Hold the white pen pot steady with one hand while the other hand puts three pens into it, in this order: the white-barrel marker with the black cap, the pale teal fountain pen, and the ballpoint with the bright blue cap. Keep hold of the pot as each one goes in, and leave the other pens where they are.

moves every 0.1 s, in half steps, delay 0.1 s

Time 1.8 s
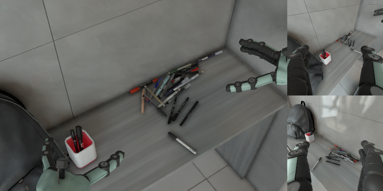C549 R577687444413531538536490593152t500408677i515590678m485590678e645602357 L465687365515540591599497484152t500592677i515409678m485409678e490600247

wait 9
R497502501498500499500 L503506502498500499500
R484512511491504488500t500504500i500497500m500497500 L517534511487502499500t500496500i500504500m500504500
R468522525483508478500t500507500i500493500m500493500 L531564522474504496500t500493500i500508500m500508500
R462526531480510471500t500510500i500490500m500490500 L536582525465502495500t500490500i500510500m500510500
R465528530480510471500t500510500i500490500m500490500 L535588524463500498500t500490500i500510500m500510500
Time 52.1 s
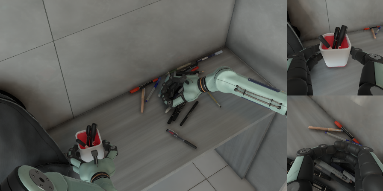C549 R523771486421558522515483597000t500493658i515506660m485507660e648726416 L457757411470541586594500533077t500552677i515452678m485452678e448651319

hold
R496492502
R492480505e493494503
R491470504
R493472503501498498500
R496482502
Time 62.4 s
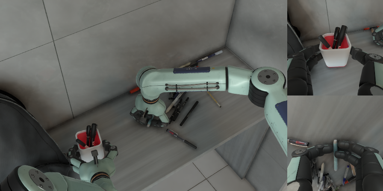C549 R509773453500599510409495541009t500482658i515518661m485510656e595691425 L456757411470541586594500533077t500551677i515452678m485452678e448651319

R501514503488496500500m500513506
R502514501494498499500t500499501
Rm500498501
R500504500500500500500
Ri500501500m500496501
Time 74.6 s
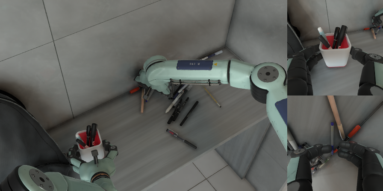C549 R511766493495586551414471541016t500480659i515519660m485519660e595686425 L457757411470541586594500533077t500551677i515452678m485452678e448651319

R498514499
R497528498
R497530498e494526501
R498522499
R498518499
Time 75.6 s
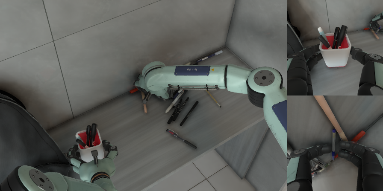C549 R510772492496586551414471541015t500481658i515518660m485519660e593691425 L457757411470541586594500533077t500551677i515452678m485452678e448651319

Rt500505501i500495500m500495500
Rt500505500i500495500m500495500
Rt500504500i500495500m500495500
Rt500504500i500495500m500495500
Ri500495500m500495500
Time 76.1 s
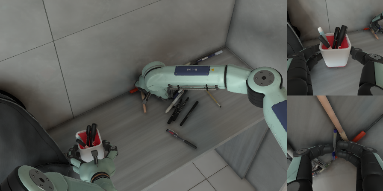C549 R510772492496586551414471541005t500485658i515513660m485513660e593691425 L457757411470541586594500533077t500551677i515452678m485452678e448651319

Rt500504500i500495500m500495500
Rt500500499i500499499m500500499
Rt500502497i500498498m500500498
Rt500504497i500497498m500499498
hold
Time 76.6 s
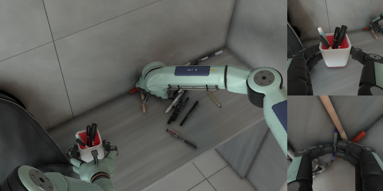C549 R510772492495586551414471541000t500487658i515510660m485509659e593691425 L456757411470541586594500533077t500551677i515452678m485452678e448651319

Ri500496498m500498499
Rm500498500
Ri500495498
Rt500504498
R500504493
R501504479
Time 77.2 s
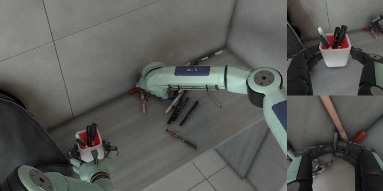C549 R510773492495586551414471541000t500488658i515511660m485506658e593691425 L456757411470541586594500533077t500551677i515452678m485452678e448651319

R503504469
R503504464
R505504465
R504504467
R504504467
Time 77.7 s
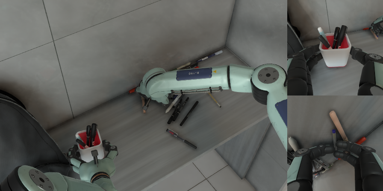C549 R511773485495586552414470541000t500488658i515511660m485506658e596688425 L456757411470541586594500533077t500551677i515452678m485452678e448651319

R503504464e511498502
R503504462e509494501
R502504459e507490500
R498504454e498490499
R498504450e498490499
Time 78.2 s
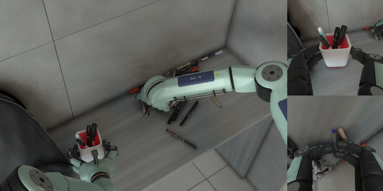C549 R512773475495586552414470541000t500488658i515511660m485506658e598685425 L456757411470541586594500533077t500551677i515452678m485452678e448651319

R497504448e497486498
R495504447e492488497
R496504446e492490497
R496504446e492492497
R496504457
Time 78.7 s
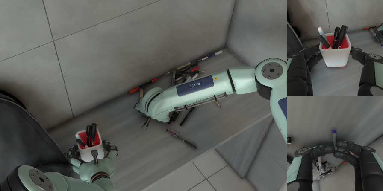C549 R511773462495585552414470541000t500488658i515511660m485506658e597682425 L456757411470541586594500533077t500551677i515452678m485452678e448651319

R498504477
hold
hold
R501502498t500503499m500499500
R499500497497500498500t500501500i500498500m500499500
R497500493485494498500t500499500i500501500m500501500
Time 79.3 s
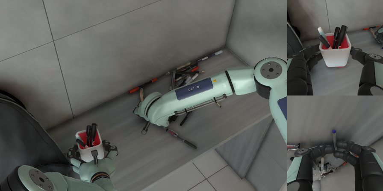C549 R510773458495586551414470541000t500488658i515511660m485506658e596681425 L456757411470541586594500533077t500551677i515452678m485452678e448651319

R495502490472490496500
R495500490465488495500t500498500i500502500m500502500
R491500488464488494500t500498500m500502500e499520502
R491500488464488494500t500496500i500504500m500508501e494528501
R491502488465488495500t500493500i500507500m500511501
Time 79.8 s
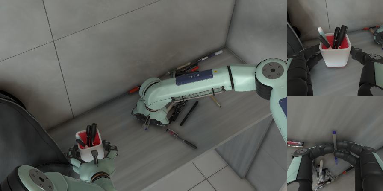C549 R509773455496595529410484539001t500486658i515513660m485507658e597683425 L456757411470541586594500533077t500551677i515452678m485452678e448651319

R491504488468488494500t500493500i500507500m500511501
R491506488473490495500m500507501
R495506490480494497500
R497506493489496498500
R499506497496498500500
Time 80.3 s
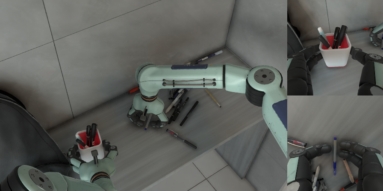C549 R506774451498600503406497533018t500479658i515520660m485519660e592689424 L456757411470541586594500533077t500551677i515452678m485452678e448651319

hold
hold
hold
Rt500504501i500497500m500497500
Rt500506501i500495500m500495500
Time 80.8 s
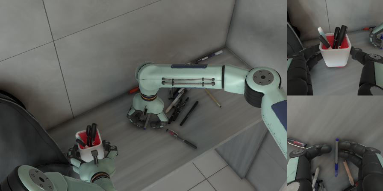C549 R506775450498600500405498532018t500479658i515520660m485520660e591690424 L457757411470541586594500533077t500551677i515452678m485452678e448651319

hold
Rt500504500i500495500m500495500
Ri500495500m500495500
Rt500503500i500495500m500495500
Ri500495500m500495500
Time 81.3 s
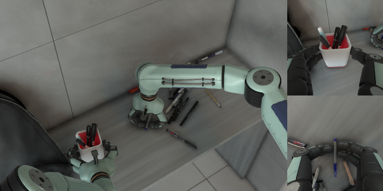C549 R506775450498600500405498532005t500485658i515513660m485513660e591690424 L457757411470541586594500533077t500551677i515452678m485452678e448651319

Rt500500501i500495500m500495500
Rt500500499i500499499m500499499
Rt500502498
Rt500504499i500498499m500498499
Rt500504499
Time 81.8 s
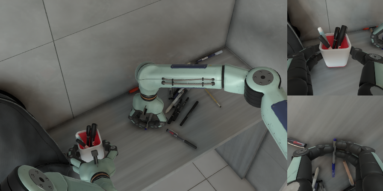C549 R506775450498600500405498532002t500486658i515510660m485510660e591690424 L456757411470541586594500533077t500551677i515452678m485452678e448651319

hold
hold
R500500500
R502494501
R502490501
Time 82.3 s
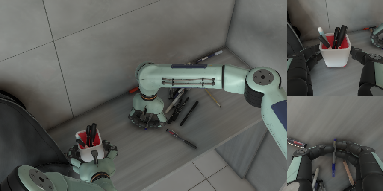C549 R506774450498600500405498532001t500487658i515510660m485510660e591690424 L456757411470541586594500533077t500551677i515452678m485452678e448651319

R500484500
R498480499
R500474500
R500472500
R499472502
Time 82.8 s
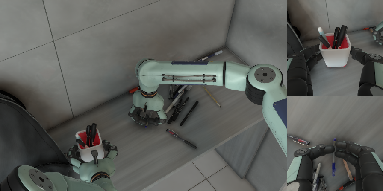C549 R506769451498600501405498532000t500488658i515509660m485510660e591687424 L456757411470541586594500533077t500551677i515452678m485452678e448651319

R500482500
hold
hold
hold
R500468500493504507500
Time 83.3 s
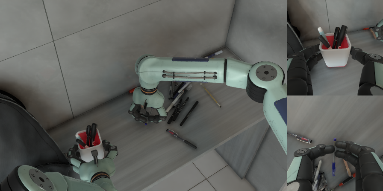C549 R506766451498600501405498532000t500488658i515509660m485510660e592684424 L456757411470541586594500533077t500551677i515452678m485452678e448651319

R498438499485508517500
R494426494480510521500
R490434489477510521500e535496505
R485438483478512524500
R482444479477512526500
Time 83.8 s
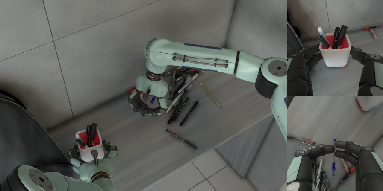C549 R504751448482598487409489540000t500488658i515509660m485510660e598681425 L456757411470541586594500533077t500551677i515452678m485452678e448651319

R478446475474512526500
R478446475474512526500
R478448475474512526500
R478448475476512527500e531534507
R478448475476512527500e535548505
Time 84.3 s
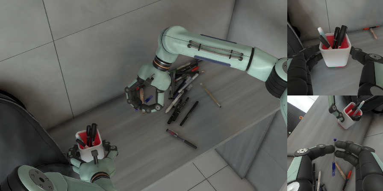C549 R498736441458585470419479554000t500488658i515509660m485510660e608683426 L457757411470541586594500533077t500551677i515452678m485452678e448651319

R480448476476512527500e530544505
R478448475474512526500
R476446474474512526500
R478450475476512527500
R478450475476512527500e529532499
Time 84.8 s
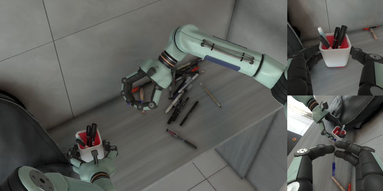C549 R491721434435564459431474568000t500488658i515509660m485510660e615692427 L456757411470541586594500533077t500551677i515452678m485452678e448651319

R475452472476512527500e522534499
R471454468476512527500t500502499i500497498m500497498e521546497
R464468456474512526500e512558496
R455476448476512527500
R441490435476512527500
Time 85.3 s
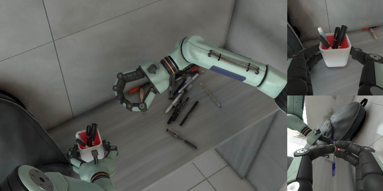C549 R483709425418537456446475581000t500487658i515509660m485510660e621703427 L457757411470541586594500533077t500551677i515452678m485452678e448651319

R437500428477512526500
R437508430478510524500
R442516438482510522500
R453530454485508517500
R469538471490506513500
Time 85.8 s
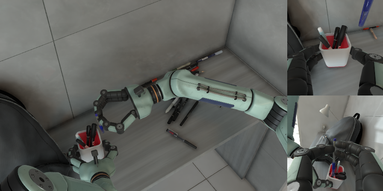C549 R466710408409511460459481589000t500487658i515509660m485510660e616722423 L456757411470541586594500533077t500551677i515452678m485452678e448651319

R484550492
R494558506e496546481
R498558511e499538483
R498552511e496536483
R496546510e496532483
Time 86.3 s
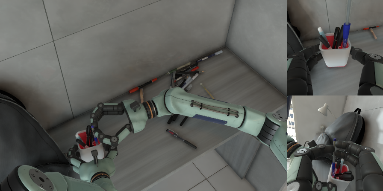C549 R463724408408506462461483591000t500487658i515509660m485510660e613737418 L456757411470541586594500533077t500551677i515452678m485452678e448651319

R497542508e495528485
R499540506e497526486
R499540509e497524486
R499540509
R499536509
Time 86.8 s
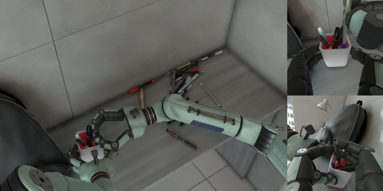C549 R462735410408505462461483591000t500487658i515509660m485510660e611745413 L456757411470541586594500533077t500551677i515452678m485452678e448651319

R500524504
hold
hold
hold
Rt500501499i500499499m500499499
Rt500501500i500499500m500500501
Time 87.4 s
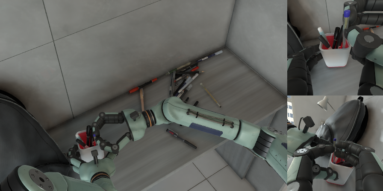C549 R462739411408506462461483591000t500487658i515509660m485510660e611748411 L456757411470541586594500533077t500551677i515452678m485452678e448651319

Rt500499500i500501500m500501500
Rm500501500
Rt500498500i500502500m500502500
Rt500497500i500504500m500503500
Rt500494500i500507500m500507500
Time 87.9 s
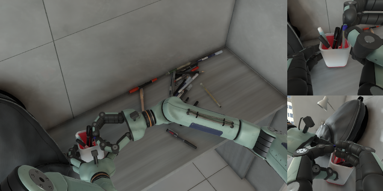C549 R462739411408506462461483591002t500486658i515510660m485511660e611748411 L456757411470541586594500533077t500551677i515452678m485452678e448651319

Rt500492500i500510500m500509500
Rt500493500m500508500
Rt500496500
hold
Ri500501500
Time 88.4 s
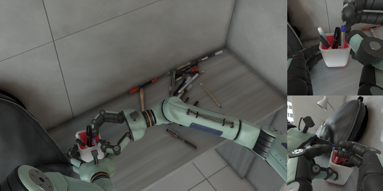C549 R462739411408506462461483591021t500477658i515521660m485520660e611748411 L456757411470541586594500533077t500551677i515452678m485452678e448651319

Rm500501500
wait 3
R504474498
R509450496498502499500t500503499i500498499m500498499
R520448503498504492500t500502500i500499500m500499500
R529466514497508486500i500499500m500499500
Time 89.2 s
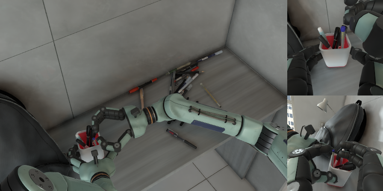C549 R464732410407506463462484591020t500478658i515521660m485521660e612744413 L456757411470541586594500533077t500551677i515452678m485452678e448651319

R541482525496512481500t500504499i500497499m500497499
R551496532496514476500t500500501i500499500m500499500
R556504539495516471500t500501500i500499500m500499500e564400530
R556508539496516469500t500499501e556398523
R555510541496518469500
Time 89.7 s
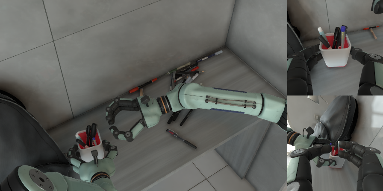C549 R476730419407525474472495596017t500480658i515519660m485519660e627723422 L456757411470541586594500533077t500551677i515452678m485452678e448651319

R556510542494518468500
R558510543494518468500
R558510543494518468500
R558508543494518468500
R555508544494518468500
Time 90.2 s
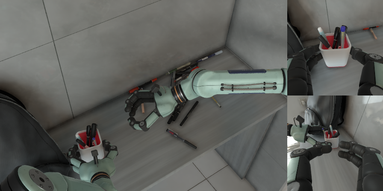C549 R492734430414549487489506599017t500479659i515519660m485519660e638692425 L456757411470541586594500533077t500551677i515452678m485452678e448651319

R555512541495518466500
R555514537495518466500
R552518526494518468500
R550524515494518468500
R547530501495518466500
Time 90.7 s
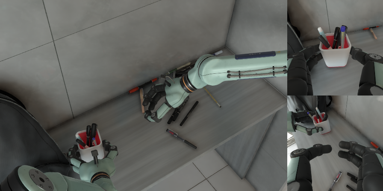C549 R507738439430572497508513599017t500479659i515519660m485519660e639668421 L457757411470541586594500533077t500551677i515452678m485452678e448651319

R545534493495518466500
R543538487494518468500
R545538485494518468500
R545538488495518466500
R543536487495518466500
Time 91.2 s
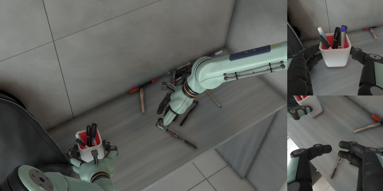C549 R519748437454589502529512595017t500479659i515519660m485519660e631651417 L457757411470541586594500533077t500551677i515452678m485452678e448651319

R543538487494518468500
R545538485492518467500
R543538487492518467500
R542538486494518468500
R542540486495518466500
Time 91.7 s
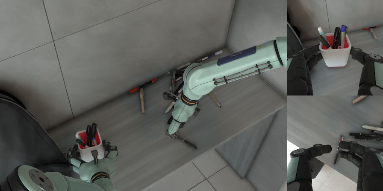C549 R532759434482598502547507588017t500479659i515519660m485519660e620645415 L457757411470541586594500533077t500551677i515452678m485452678e448651319

R541538488494516468500
R526524493497510479500
R511510497
hold
hold
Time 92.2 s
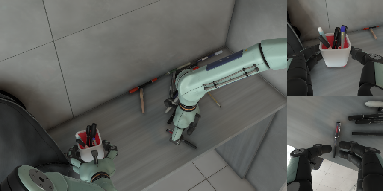C549 R539766432500600500556500583017t500479659i515519660m485519660e610645415 L456757411470541586594500533077t500551677i515452678m485452678e448651319

R502514501500504500500
R504528500500508500500
R504532500500508500500
R503526499500506500500
R503520499
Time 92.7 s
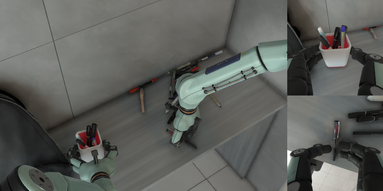C549 R540771432500600500560500580017t500479659i515519660m485519660e609648416 L456757411470541586594500533077t500551677i515452678m485452678e448651319

R502516501
R502512501
R500510500
R501506498
hold
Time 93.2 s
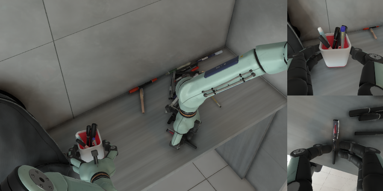C549 R540775432500600500561500579017t500480658i515519660m485519660e608650417 L456757411470541586594500533077t500551677i515452678m485452678e448651319

R500502500
hold
Rt500501500i500499500m500499500
Rt500505500i500496500m500496500
hold
Ri500496500m500496500
Rt500503501i500496501m500496501
Ri500496501m500496501
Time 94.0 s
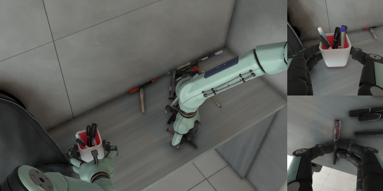C549 R540775432500600500561500579008t500484658i515515659m485515660e608650417 L456757411470541586594500533077t500551677i515452678m485452678e448651319

Rt500503500i500496500m500495500
Rt500500499i500499499m500499499
Rt500504497i500497498m500497498
Rt500507495i500495496m500495496
Rt500508495i500494497m500494497
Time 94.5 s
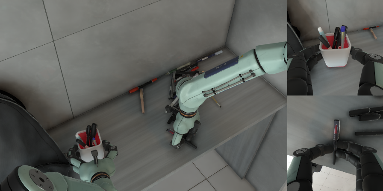C549 R540775432500600500561500579004t500486658i515513659m485513660e608650417 L456757411470541586594500533077t500551677i515452678m485452678e448651319

Rt500507496
Rt500505498i500496499m500496499
Rt500502500i500498500m500498500
Rt500501500
R500500500
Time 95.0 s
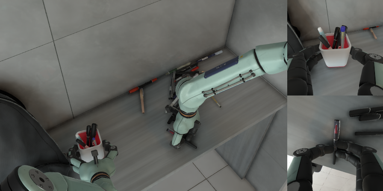C549 R540775432500600500561500579004t500486658i515512660m485512660e608650417 L456757411470541586594500533077t500551677i515452678m485452678e448651319

R500496500
R500492500
R500484500t500503499
R500478500
R500472500
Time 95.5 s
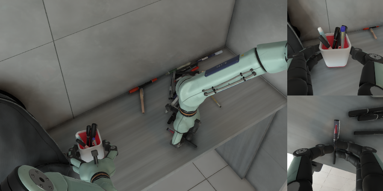C549 R540772432500600500561500579004t500486659i515512660m485512660e609649417 L456757411470541586594500533077t500551677i515452678m485452678e448651319

R500468500
R500478500
R500492500
hold
hold
R475490536500512500500
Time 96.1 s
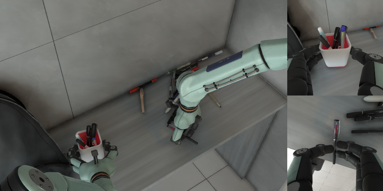C549 R540767432500600500561500579004t500486659i515512660m485513660e610646415 L456757411470541586594500533077t500551677i515452678m485452678e448651319

R450480573500524500500
R439480590500526500500
R441488588500524500500
R444496585500520500500
R445506581503516499500
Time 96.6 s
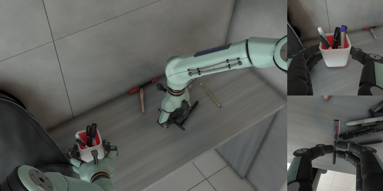C549 R529764449500600499574500567004t500486659i515512660m485513660e600653417 L456757411470541586594500533077t500551677i515452678m485452678e448651319

R448514576503510499500
R451520571502508501500e448582512
R463526555502506501500e461576509
R477530537e474560505
R488528519e489538503
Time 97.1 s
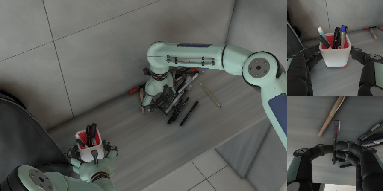C549 R516767468500600498581501559004t500486659i515512660m485513660e585672420 L456757411470541586594500533077t500551677i515452678m485452678e448651319

R496526507e501524503
R499520502e502518504
R500514500502502501500
R500508500
hold
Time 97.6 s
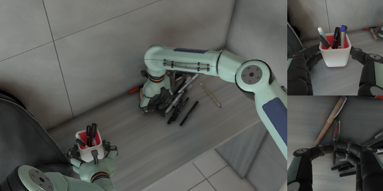C549 R515773471500600499581500559004t500486659i515512660m485513660e584679421 L456757411470541586594500533077t500551677i515452678m485452678e448651319

hold
R500500500
Rt500501500i500499500m500499500
Rt500499500i500501500m500501500
hold
Rt500499500i500501500m500501500
